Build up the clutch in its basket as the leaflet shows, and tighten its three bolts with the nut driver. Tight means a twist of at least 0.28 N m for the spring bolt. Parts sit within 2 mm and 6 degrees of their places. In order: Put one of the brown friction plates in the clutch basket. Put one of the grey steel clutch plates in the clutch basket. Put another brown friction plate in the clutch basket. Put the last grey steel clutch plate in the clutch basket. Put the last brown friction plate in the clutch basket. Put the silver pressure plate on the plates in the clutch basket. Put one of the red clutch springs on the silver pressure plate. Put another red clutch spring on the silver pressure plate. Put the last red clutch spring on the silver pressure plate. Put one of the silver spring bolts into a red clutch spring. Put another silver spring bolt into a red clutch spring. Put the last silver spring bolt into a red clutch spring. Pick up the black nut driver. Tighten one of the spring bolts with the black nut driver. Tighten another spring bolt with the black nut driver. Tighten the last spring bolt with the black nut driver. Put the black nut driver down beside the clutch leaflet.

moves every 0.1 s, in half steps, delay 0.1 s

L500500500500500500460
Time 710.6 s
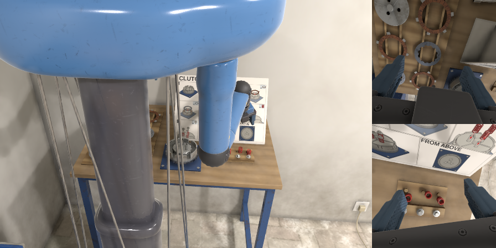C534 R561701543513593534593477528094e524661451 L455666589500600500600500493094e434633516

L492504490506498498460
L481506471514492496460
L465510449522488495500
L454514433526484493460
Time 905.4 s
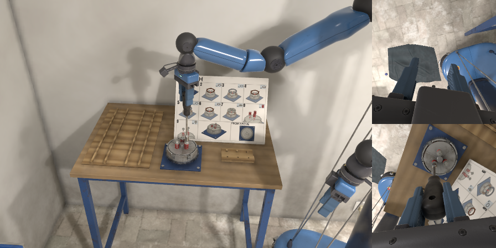C534 R503660524500600500437500578031e580617530 L610698427466594498542517589050e709648431

R504498498500386500500
R504500498500386500500
R506500498500388500500
R506498500500388500500
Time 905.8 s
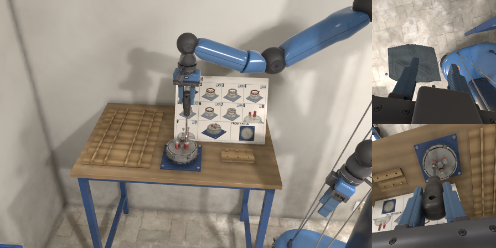C534 R503660523500600500400500502031e581618530 L610698427466594498542517589050e709648431

R506498502500386498500
R506498504500386498500
R504498504500386500500
R502500504500386500500
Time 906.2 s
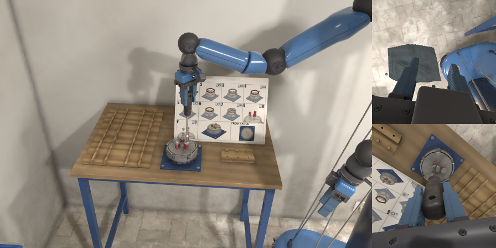C534 R505660523500600500434500425031e582620530 L610698427466594498542517589050e709648431

R502500504500388500500
R502498504500386500500
R502498504500386500500
R500498506500388500500
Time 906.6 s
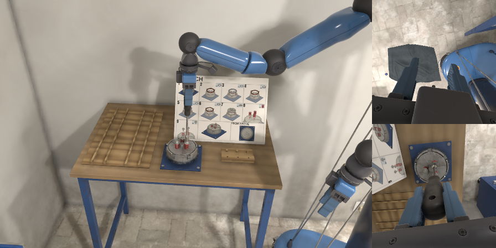C534 R505660524500600500514500401031e582620531 L610698427466594498542517589050e709648431

R498498506500388500500
R498498504500386500500
R498500502500386500500
R496498502500386500500
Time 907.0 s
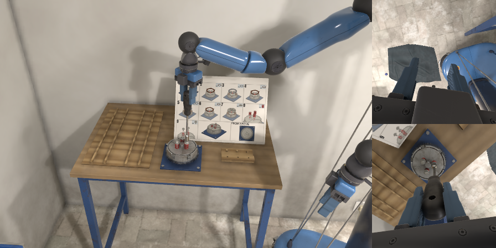C534 R504660525500600500584500446031e582620531 L610698427466594498542517589050e709648431

R494498500500386500500
R494498500500386500500
R496498498500386502500
R498498498500386502500
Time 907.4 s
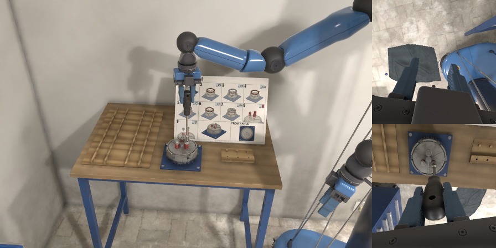C534 R503660526500600500595500530031e581618531 L610698427466594498542517589050e709648431

R498500496500394500500
R498498498500436500500
R500498500500478500500
hold
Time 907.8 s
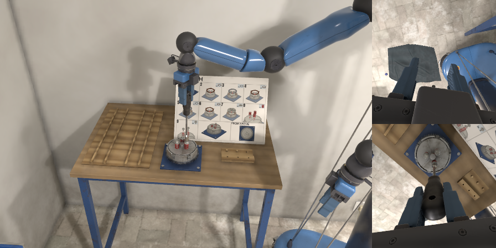C534 R503660525500600500561500579031e580618531 L610698427466594498542517589050e709648431

hold
R500504500
R500510500
R502508500500506500500
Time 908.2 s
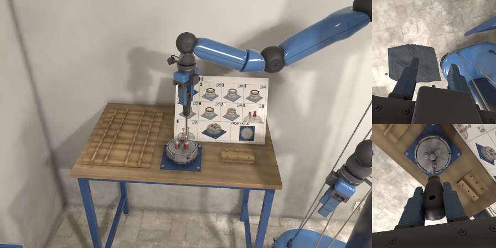C534 R503661525500600500561500580031e580618531 L610698427466594498542517589050e709648431

R502504500500510500500
R500502500500508500500
hold
hold
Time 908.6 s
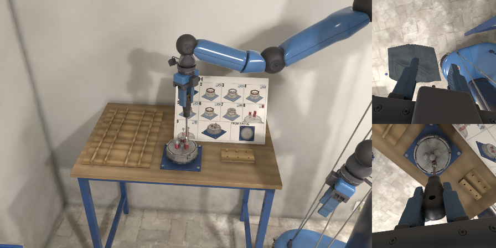C534 R503662525500600500565500576031e581618531 L610698427466594498542517589050e709648431

R504498502500548500500
R506498502500598500500
R506498502500614500500
R506498500500614500500
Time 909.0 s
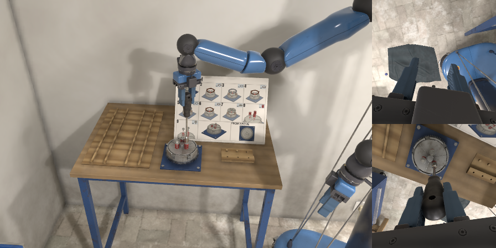C534 R503662526500600500592500538031e581619531 L610698427466594498542517589050e709648431

R506498500500616498500
R504498498500616498500
R506498498500616498500
R506498496500616500500
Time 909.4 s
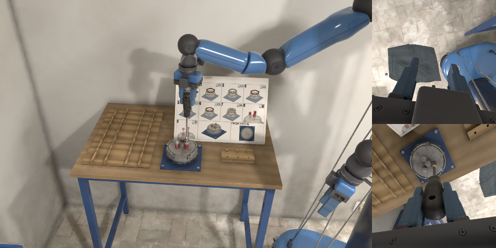C534 R504662525500600500588500453031e582620531 L610698427466594498542517589050e709648431

R504498496500616500500
R504498496500616498500
R502498496500616498500
R502498494500616498500
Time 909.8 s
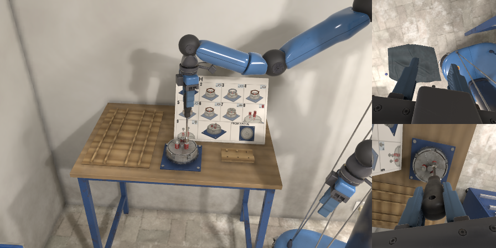C534 R505662525500600500520500402031e582621531 L610698427466594498542517589050e709648431

R500498494500616500500
R500498496500614500500
R500498496498616500500
R498498498498616500500
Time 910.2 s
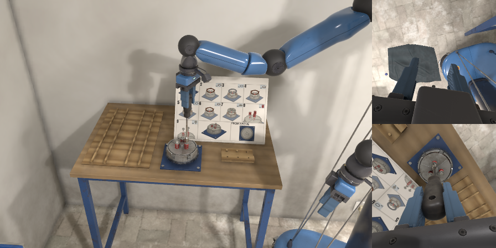C534 R504662523500600500437500422031e582620530 L610698427466594498542517589050e709648431

R496498498500616500500
R496498498500616500500
R496498500500616500500
R496498500500616500500
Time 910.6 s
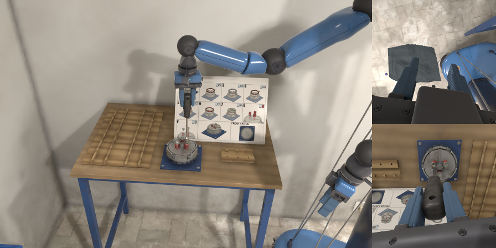C534 R503662523500600500400500500031e581619530 L610698427466594498542517589050e709648431

R496498502500616500500
R498498502500616500500
R498498504500616500500
R498498504500608500500
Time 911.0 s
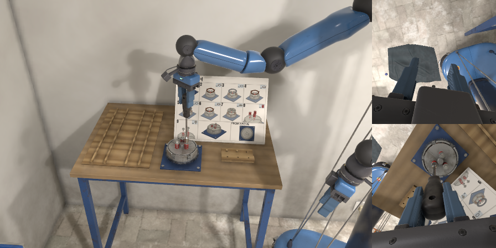C534 R503662524500600500437500577031e581618530 L610698427466594498542517589050e709648431

R500496502500560500500
R502492500500508500500
R502488498500484500500
R502488498500472500500
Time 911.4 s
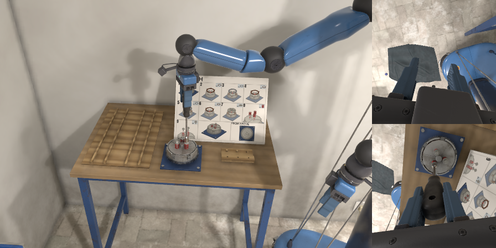C534 R502661524500600500466500594031e580618530 L610698427466594498542517589050e709648431

R502492498500438500500
R502496498500404500500
R504498496500390500500
R504500496500388500500
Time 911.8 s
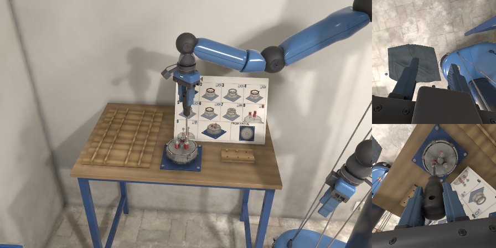C534 R503660523500600500422500562031e580618530 L610698427466594498542517589050e709648431

R504500498500388500500
R506498500500388500500
R508498500500386500500
R506498502500386500500
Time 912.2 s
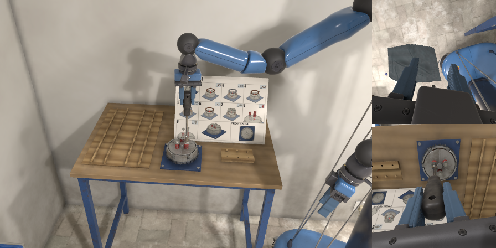C534 R504660523500600500402500481031e581619530 L610698427466594498542517589050e709648431

R504498502500388498500
R504498504500386498500
R502498504500386500500
R502500504500386500500
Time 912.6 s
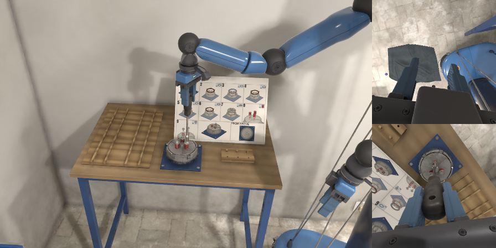C534 R505660524500600500451500413031e582620530 L610698427466594498542517589050e709648431

R502500504500386500500
R502498506500386500500
R500498506500386500500
R498498504500386500500
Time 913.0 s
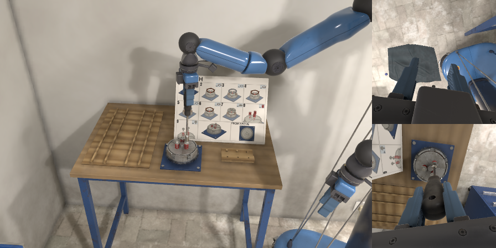C534 R505660525500600500535500406031e582620531 L610698427466594498542517589050e709648431

R498498502500386500500
R498498502500388500500
R496498502500388500500
R496498502500386500500
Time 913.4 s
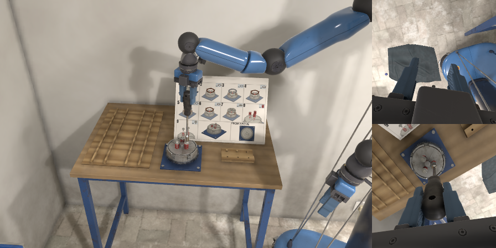C534 R504660525500600500594500465031e582620531 L610698427466594498542517589050e709648431

R496498500500386500500
R496498500500388500500
R496498498500386500500
R496500496500394500500
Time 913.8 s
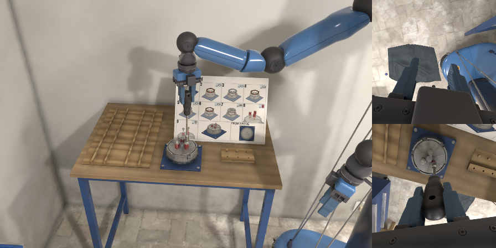C534 R503660526500600500587500549031e581618531 L610698427466594498542517589050e709648431

R498500498500434502500
hold
R502498500500496500500
hold
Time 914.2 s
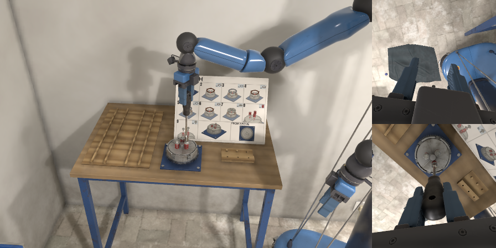C534 R503660525499600500561500579031e581618531 L610698427466594498542517589050e709648431

hold
R500504500
R500510498500502500500
R500510498500506500500
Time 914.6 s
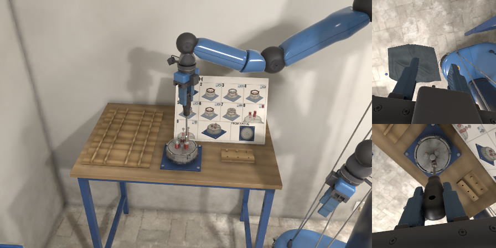C534 R503661525500600500561500580031e581618531 L610698427466594498542517589050e709648431

R500504500500510500500
R500500502500508500500
hold
hold
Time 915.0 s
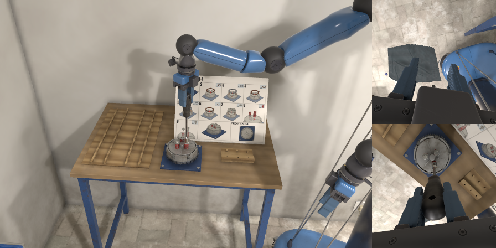C534 R503662525500600500565500576031e581618531 L610698427466594498542517589050e709648431

hold
R504500500500548500500
R504500502500598500500
R506500502500614500500
R506500500500616500500
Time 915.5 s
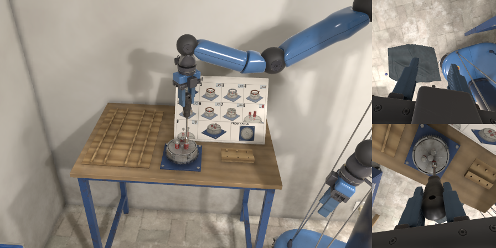C534 R503662525500600500588500548031e581619531 L610698427466594498542517589050e709648431

R506500500500616500500
R504500498500616500500
R504500498500616500500
R504500496500616500500
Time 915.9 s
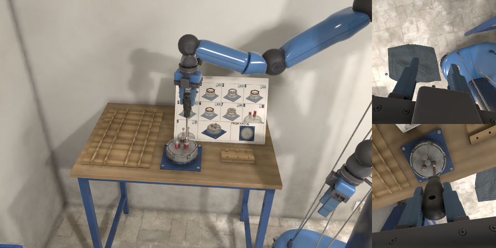C534 R504662525500600500593500463031e582620531 L610698427466594498542517589050e709648431

R504500496500616500500
R504500496500616500500
R502500496500616500500
R500498496498616500500
